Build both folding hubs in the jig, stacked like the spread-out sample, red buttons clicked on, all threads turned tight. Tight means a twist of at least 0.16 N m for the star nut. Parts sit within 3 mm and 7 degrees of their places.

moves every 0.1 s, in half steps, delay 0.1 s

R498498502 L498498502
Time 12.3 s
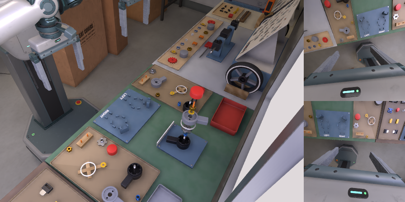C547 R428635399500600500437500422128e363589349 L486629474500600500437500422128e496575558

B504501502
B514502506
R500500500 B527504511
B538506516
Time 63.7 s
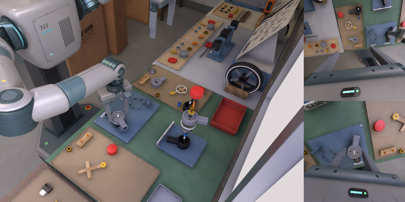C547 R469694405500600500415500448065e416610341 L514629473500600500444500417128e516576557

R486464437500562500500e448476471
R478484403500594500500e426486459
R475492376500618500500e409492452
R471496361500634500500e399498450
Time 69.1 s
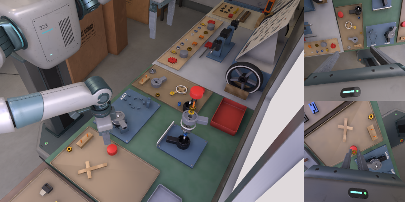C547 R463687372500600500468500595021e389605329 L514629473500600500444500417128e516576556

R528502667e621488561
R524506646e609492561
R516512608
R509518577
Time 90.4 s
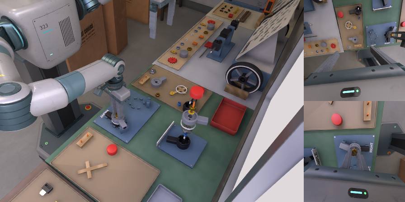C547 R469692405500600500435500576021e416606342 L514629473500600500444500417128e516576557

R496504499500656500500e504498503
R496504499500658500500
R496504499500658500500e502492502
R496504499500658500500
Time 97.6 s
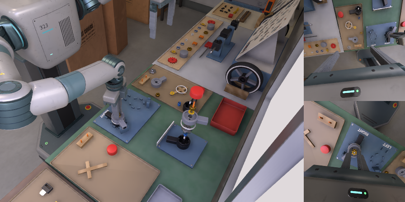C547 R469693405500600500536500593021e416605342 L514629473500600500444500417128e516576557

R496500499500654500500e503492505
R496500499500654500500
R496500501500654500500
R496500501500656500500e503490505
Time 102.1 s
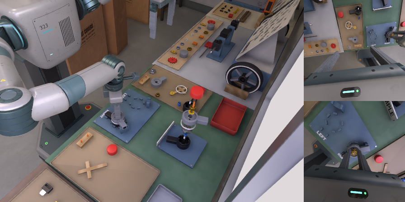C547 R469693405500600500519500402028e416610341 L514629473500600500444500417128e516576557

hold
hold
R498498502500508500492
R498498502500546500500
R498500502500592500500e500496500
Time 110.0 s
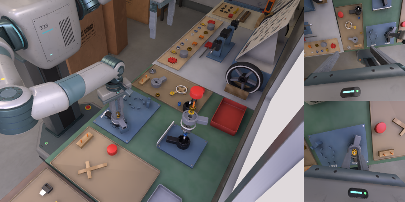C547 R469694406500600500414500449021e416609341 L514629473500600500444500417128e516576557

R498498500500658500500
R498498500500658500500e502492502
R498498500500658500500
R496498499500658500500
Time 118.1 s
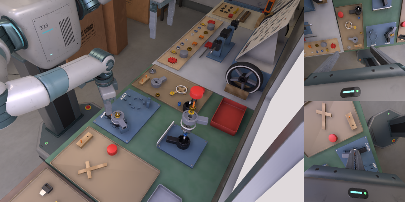C547 R462683401499600500457500590004e408601337 L514629473500600500444500417128e516576556

R505528505e511514504
R500522500
R498514500
hold
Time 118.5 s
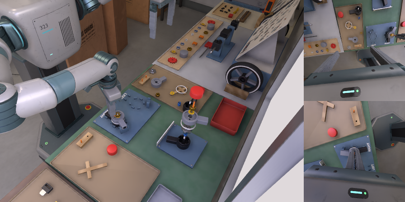C547 R464688402500600500449500586004e410604338 L514629473500600500444500417128e516576557

hold
hold
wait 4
R497498504
R497500506
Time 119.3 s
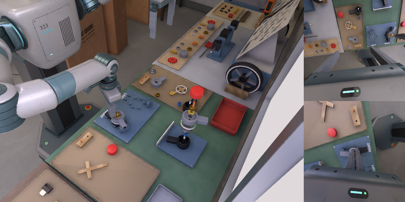C547 R464689402500600500449500586004e410604338 L514629473500600500444500417128e516576557

R497504506
R497510504
R498516502
R498522500
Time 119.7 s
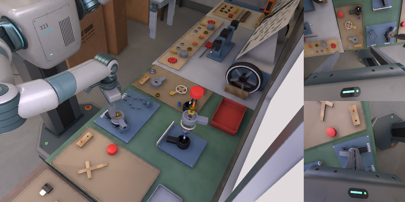C547 R464690402500600500449500586004e411605339 L514629473500600500444500417128e516576557

R498520500
R498514500
hold
R498502500
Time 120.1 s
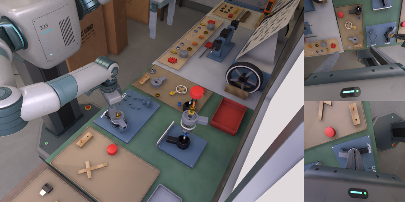C547 R464693402500600500449500586004e411607339 L514629473500600500444500417128e516576557

hold
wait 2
R498498500500500500510
R498498502500500500508
hold
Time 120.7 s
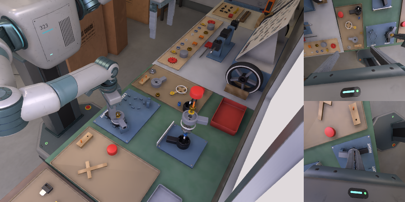C547 R464693402500600500449500586014e411607339 L514629473500600500444500417128e516576557

hold
R498496500
R496488499
R494478497500496500500
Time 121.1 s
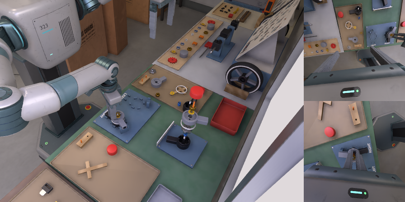C547 R464693403500600500449500586012e412607339 L514629473500600500444500417128e516576557

R486470489500482500500
R475466478500462500500
R453472455500428500500
R432484436500398500500e410500454
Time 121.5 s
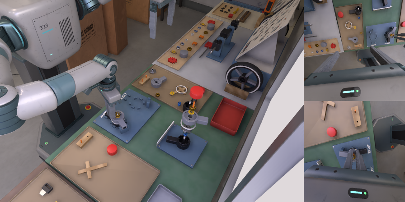C547 R462689401500600500443500582012e409605338 L515629473500600500444500417128e516576557

R418494423500378500500e389508447
R413498418500368500513e381512449
R413498418500366500500e376512454
R412498420500366500500
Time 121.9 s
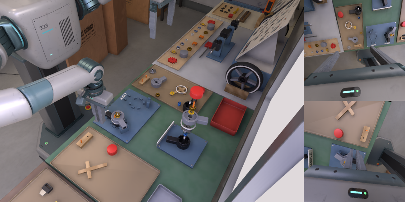C547 R452688391500600500407501537017e394605330 L514629473500600500444500417128e516576557

R419510427500378502500
R430526437500392502500
R447540452500420502500
R465546470500446502500
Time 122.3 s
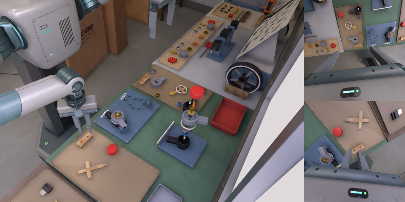C547 R439689379501600500404501471025e375609325 L514629473500600500444500417128e516576557

R480540484498470500500
R491528494
R496516499
hold
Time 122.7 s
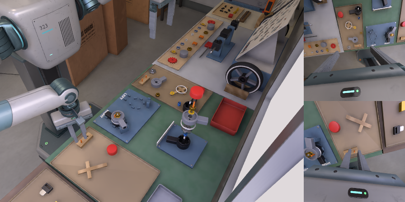C547 R435696375500600500414500449025e369614323 L514629473500600500444500417128e516576556

R500502500500500500500
hold
hold
hold
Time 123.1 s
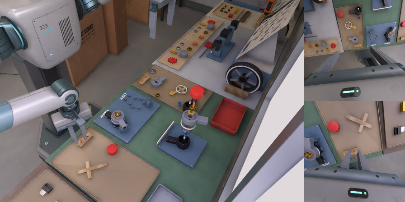C547 R435697375500600500414500448025e369614323 L514629473500600500444500417128e516576556

R498498502
hold
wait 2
R500504500500500500492
R500512500
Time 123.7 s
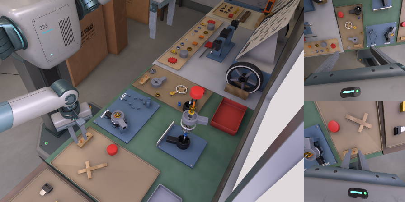C547 R435697375500600500414500448020e369614323 L514629473500600500444500417128e516576556

R500522500e510504502
R500528500e506508499
R498526502
R498520502
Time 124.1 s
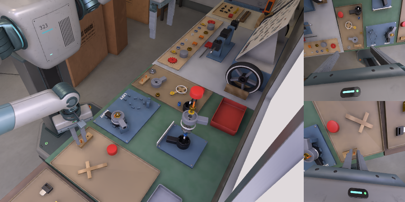C547 R435700375500600500414500448017e369615323 L514629473500600500444500417128e516576556

hold
hold
hold
R498498502500500500483
hold
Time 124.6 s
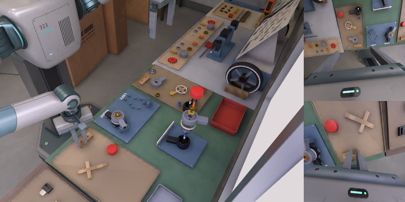C547 R435702375500600500414500448017e370616323 L514629473500600500444500417128e516576557

hold
hold
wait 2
R500486500
R500468500
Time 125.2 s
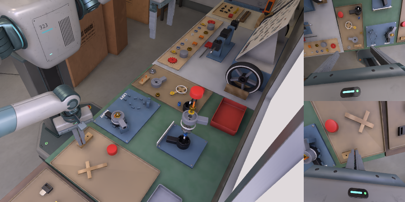C547 R435702375500600500414500448004e370616323 L514629473500600500444500417128e516576557

R500432502
R503404507500494500500
R521398522500474500500
R544412542500448500500e560446516
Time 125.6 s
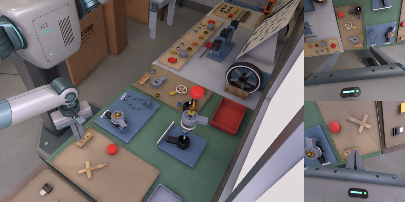C547 R436690375501600500416501446004e369610324 L514629473500600500444500417128e516576557

R574442567500414500500e607462526
R597470588500388500500e642476538
R613488600500368500500e664488552
R620496608500362500500e668496563
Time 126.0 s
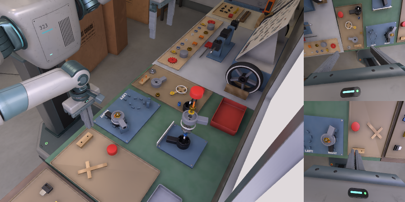C547 R447683385500600500447500415004e382605326 L514629473500600500444500417128e516576556

R618498607500362500500e661506570
R610498602500370498500e644508573
R595498587500388498500
R575502570500408498500
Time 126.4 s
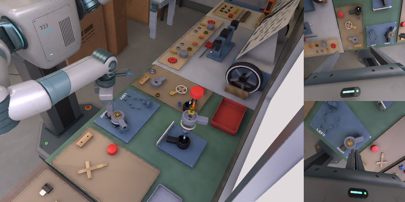C547 R465683401499600500516500401004e407605336 L515629473500600500444500417128e516576556

R552512550500436498500
R531522532502458498500
R515528517
R505528505500490498500
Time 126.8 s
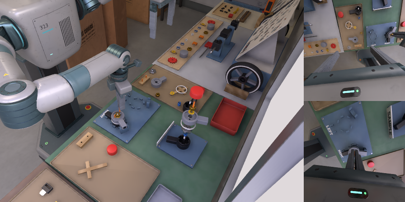C547 R474685409499600500550500413004e419607344 L515629473500600500444500417128e516576557

R500522500
R498514500
hold
hold
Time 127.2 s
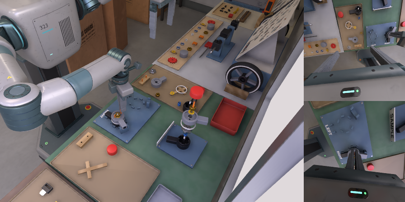C547 R474689409500600500552500415004e421610344 L514629473500600500444500417128e516576557

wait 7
R496498497
hold
hold
hold
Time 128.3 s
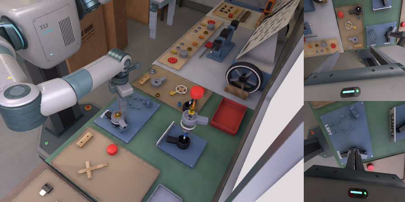C547 R474689409500600500552500415004e420610344 L514629473500600500444500417128e516576557

hold
R496500499
R494500499
R494504497
R494510499
R496518499
R498522500
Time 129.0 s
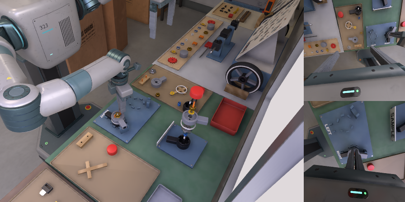C547 R474690408500600500552500415004e420611344 L514629473500600500444500417128e516576557

R498520500
R498516500
hold
hold
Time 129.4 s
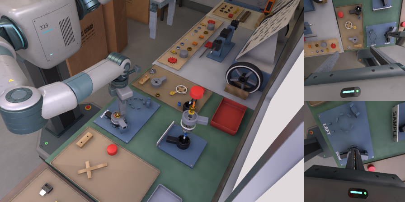C547 R474693408500600500552500415004e420612344 L515629473500600500444500417128e516576557

hold
hold
R496498499500500500510
R496498499500500500508
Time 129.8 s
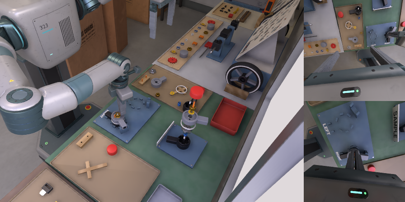C547 R474693408500600500552500415005e420613344 L514629473500600500444500417128e516576557

hold
R498498500
R498492500
R498482500
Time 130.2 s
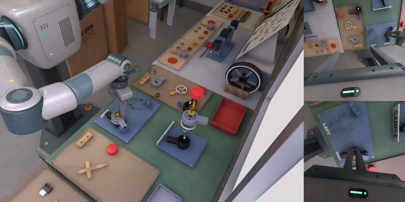C547 R474693408500600500552500415012e420613344 L514629473500600500444500417128e516576557

R497472493500512500500
R495466481500532500500e482476489
R490468464500562500500e469474480
R487478443500596500500e454480470
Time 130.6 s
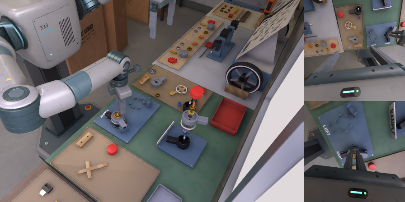C547 R473689406500600500540500408012e418609343 L515629473500600500444500417128e516576557

R482490430500622500500e445488464
R481496420500638500500
R480498415500644500500
R480498413500648500500
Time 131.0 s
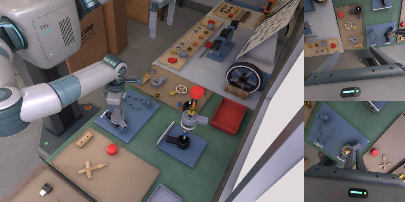C547 R471688396500600500483500402012e412608339 L514629473500600500444500417128e516576557

R480498413500650500540e437494467
R480498413500650500540
R482500416498648500540
R481502420498642500519
